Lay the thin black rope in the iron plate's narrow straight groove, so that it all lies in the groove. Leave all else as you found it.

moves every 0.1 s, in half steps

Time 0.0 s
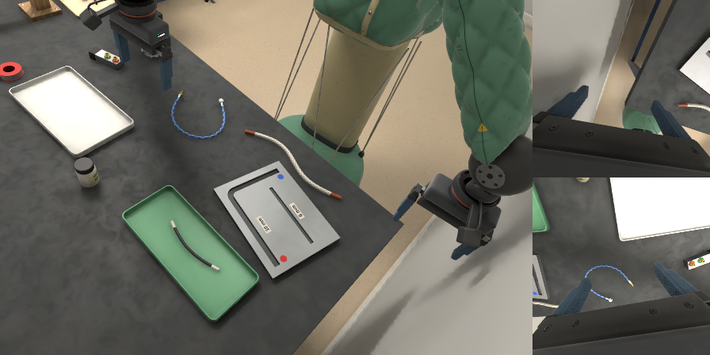C552 R456626404500600500419500559110e416586522 L597637327500600500419500559110e551497409

R503496501500500500460 L503498501
R507498487500494500460
R515502468500484500460
R525506447500474500460
R530508431500468500466
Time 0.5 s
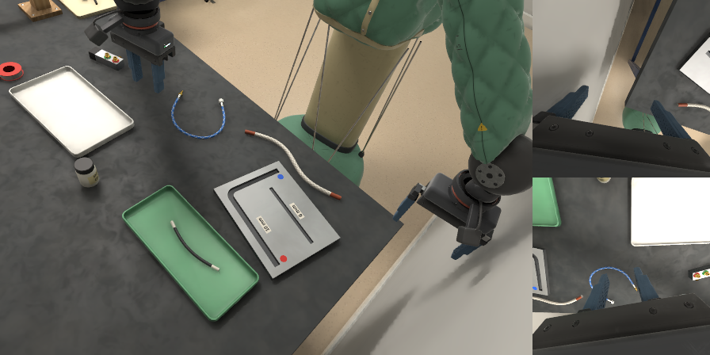C552 R459627395501600500412500547034e418587515 L597637327500600500419500559110e551497409

R532508426500466500500
R536508424498464501500
R532508426499464503500e530500418
R532506426499464503500
R532506426498464501500
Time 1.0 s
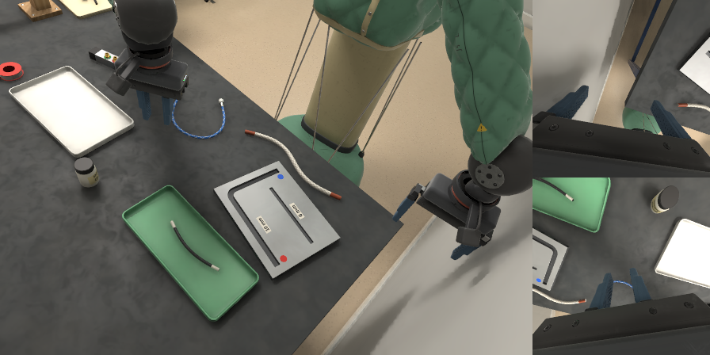C552 R468630374500600500401500515030e425587495 L597637327500600500419500559110e551497409

R532510426500464500500
R532508426500464500500
R534508425498464501500
R532508426498464501500e547500425
R534506425498462501500e551496423
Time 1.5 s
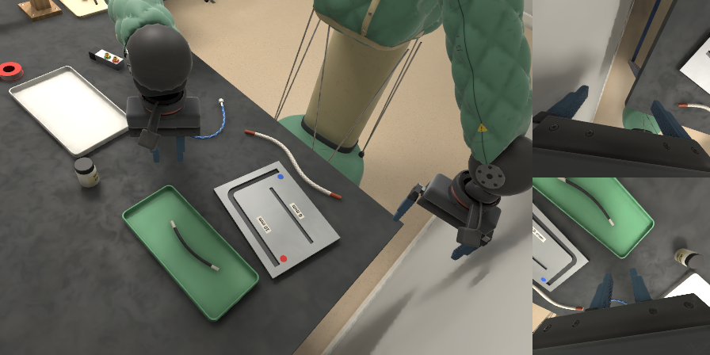C552 R476634353500600501402500480030e435587475 L597637327500600500419500559110e551497410

R532506426498464501500e553496424
R532508426498466501500
R532508426498464501500
R532512426498464501500
R529518429498464501500
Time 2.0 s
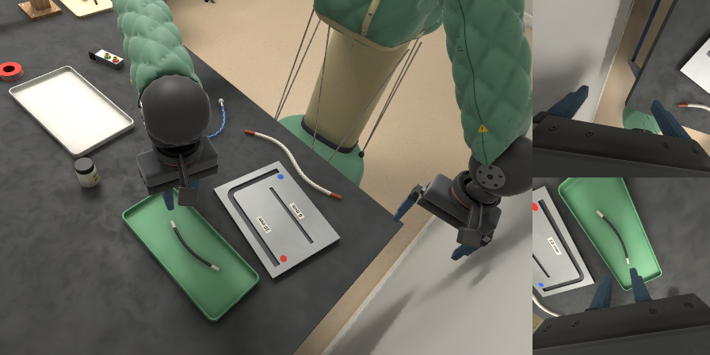C552 R484637333500600500415500448030e450585457 L597638327500600500419500559110e551497410

R528524432498464501500
R523530448500468500500
R516536465500474500500
R507532483498482501500
R504520494498490501500e522508487
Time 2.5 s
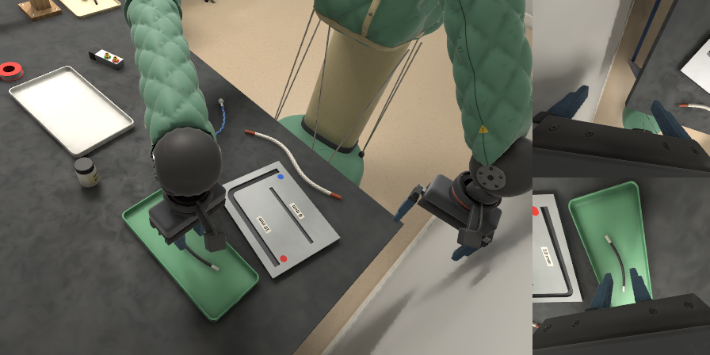C552 R488646322500600501430501429030e462588446 L598638327500600500419500559110e551497410

R500508500498494501500e518506487
R501500502e515506490
hold
hold
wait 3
R500496504
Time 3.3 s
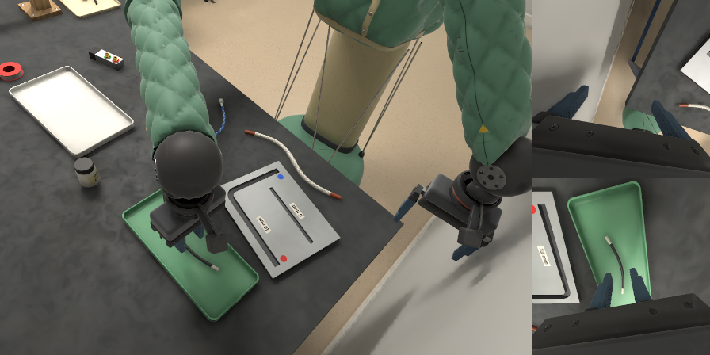C552 R489647321500600500431500427030e462587446 L598638327500600500419500559110e551497410

R499494507
hold
hold
hold
R499520503499500498500
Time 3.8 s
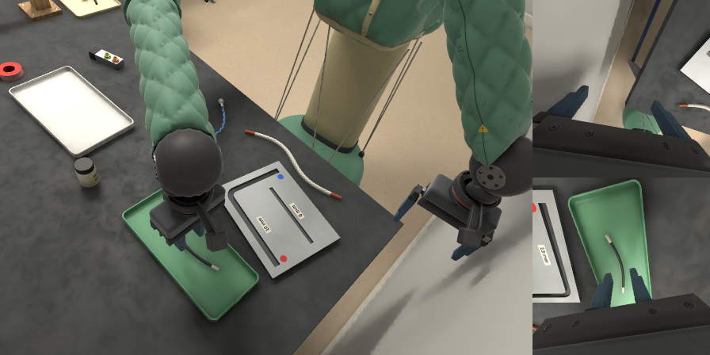C552 R488647322500600500431500427030e461587446 L597638327500600500419500559110e551497410

R497544504
R497544504
R501530502
R502516504
R502506504
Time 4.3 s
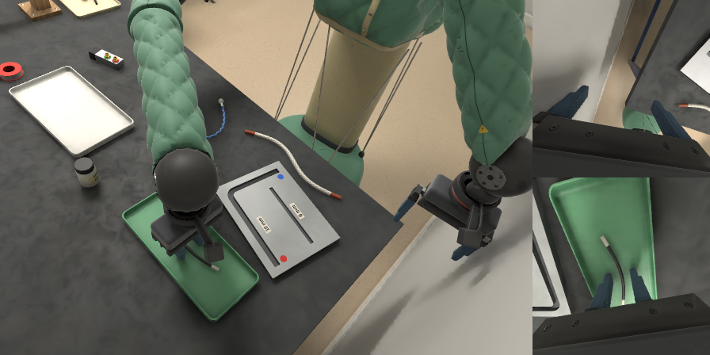C552 R488657322500600500431500427030e462593446 L598638327500600500419500559110e551497410

R499500503
R499498503500500500469
hold
R501496502
hold
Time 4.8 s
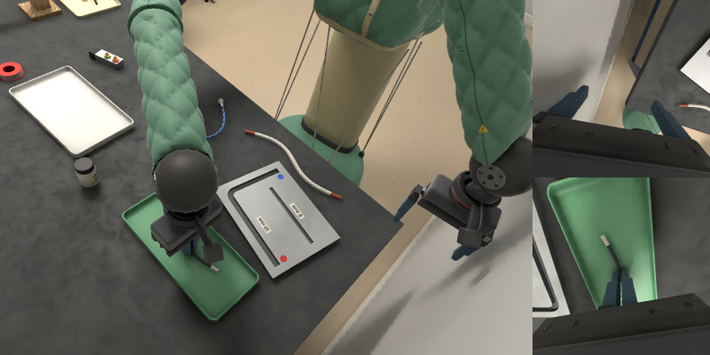C552 R488657322500600500431500427005e463593446 L598638327500600500419500559110e551497410

hold
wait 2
R502476504
R503454505
R516430510500504500500e503470492
R534424519500508500500
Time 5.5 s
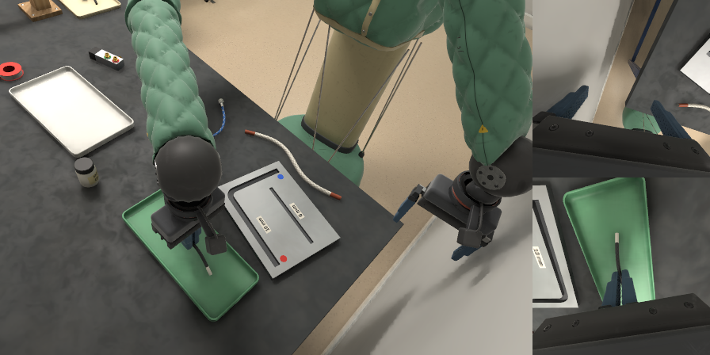C552 R490649323500600500430500428005e461589447 L597638327500600500419500559110e551497410

R558444531500510500500
R581474540500510500500
R594492544502510499500
R596498544502510499500e513518494
R594500544500510500500e513518494
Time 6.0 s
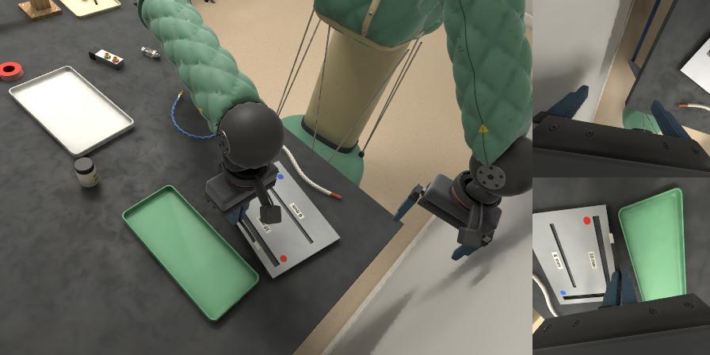C552 R508642331500600500424500435005e459589448 L598638327500600500419500559110e551497410

R597500545500512500500e517518489
R595502546501512497500e519520488
R592506545501510497500
R569514535500508500500
R545522522500506500500
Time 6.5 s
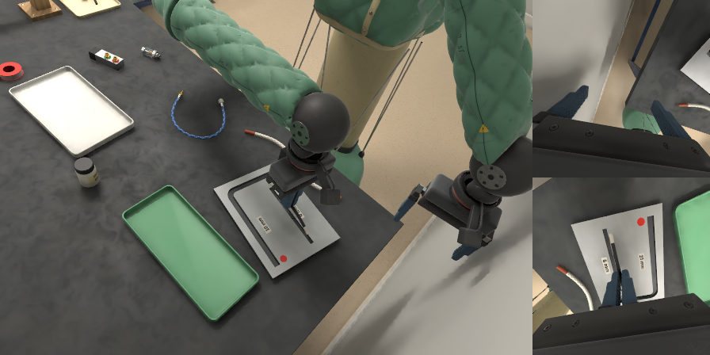C552 R535644344500600499418500443005e462593447 L598638327500600500419500559110e551497409

R520520512
R505514506502502499500
R500506504
hold
R501498502
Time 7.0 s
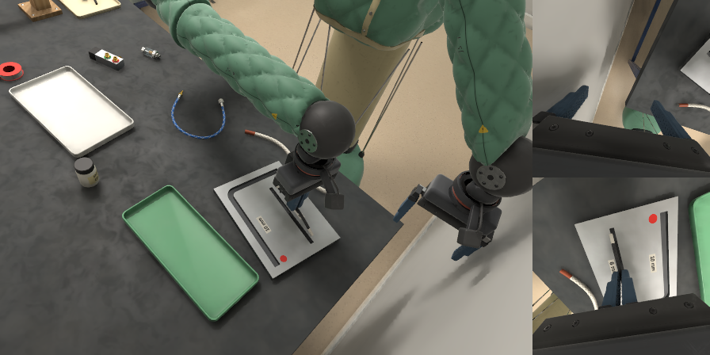C552 R537648345500600500417500445005e463595447 L598638327500600500419500559110e551497409

hold
hold
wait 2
R497504504498500501500
R497510504
R499514503
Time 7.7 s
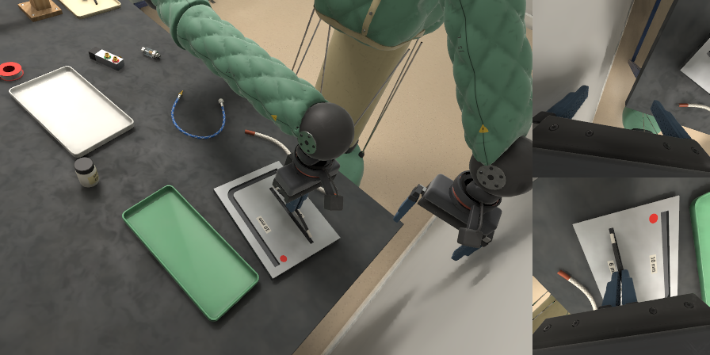C552 R537650345500600500417500445005e463596447 L598638327500600500419500559110e551497409

R499514503
R499514503
R499516503
R501514502
R501512502
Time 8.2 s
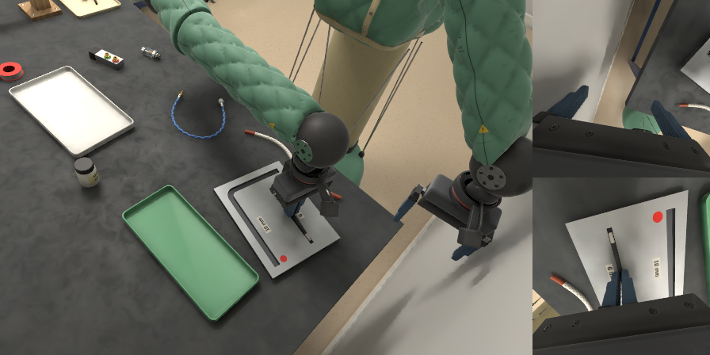C552 R537654345500600500417500445005e463599447 L598638327500600500419500559110e551497409

R499506503
hold
hold
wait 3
R501496502500500500519
hold
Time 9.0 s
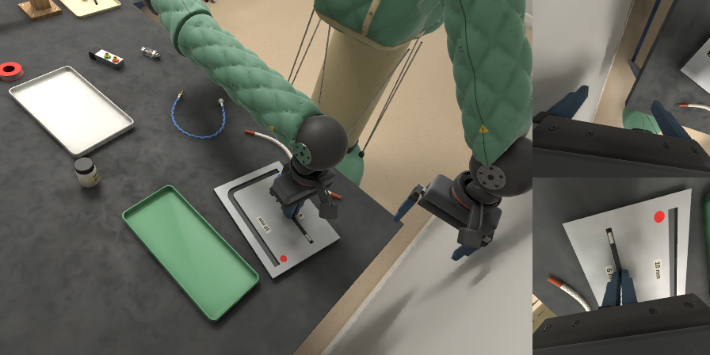C552 R537656345500600500417500445005e464599447 L598638327500600500419500559110e551497409

hold
hold
R499486503500500500526
R499464503
R500436504e498470492
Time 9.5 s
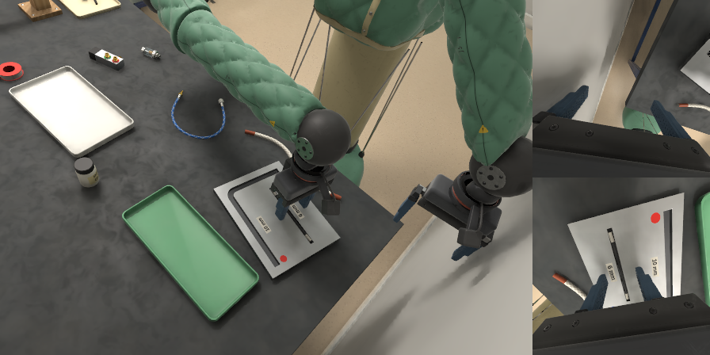C552 R537651345500600500417500445050e463598447 L598638327500600500419500559110e551497409

R500410504e496456491
R499400503e499456489
R501416502e501466493
R501444502
R499470503
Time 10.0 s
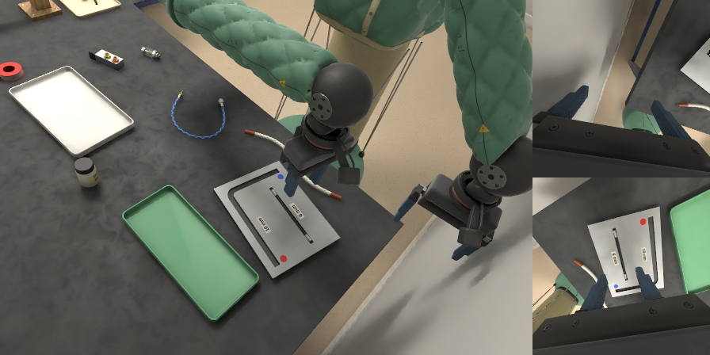C552 R537631345500600500417500445050e462586445 L598638327500600500419500559110e551497409

hold
R499498503
hold
hold
hold
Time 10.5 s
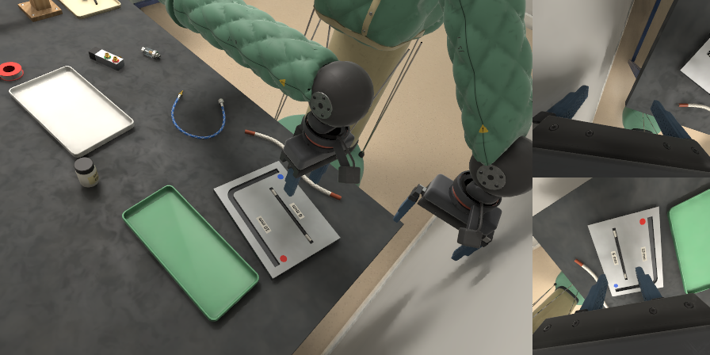C552 R537631345500600500417500445050e462586445 L598638327500600500419500559110e551497409

hold
hold
hold
hold
hold
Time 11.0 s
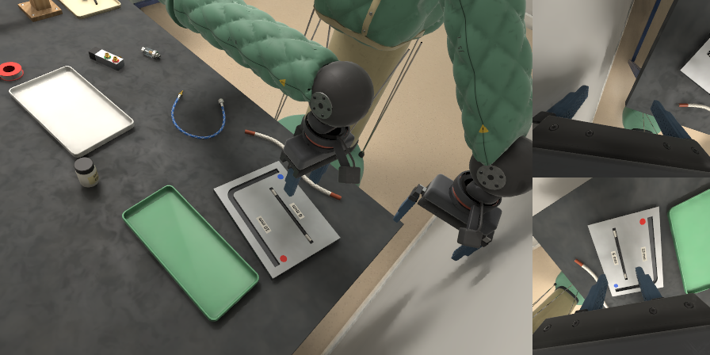C552 R537631345500600500417500445050e462586445 L598638327500600500419500559110e551497409

done
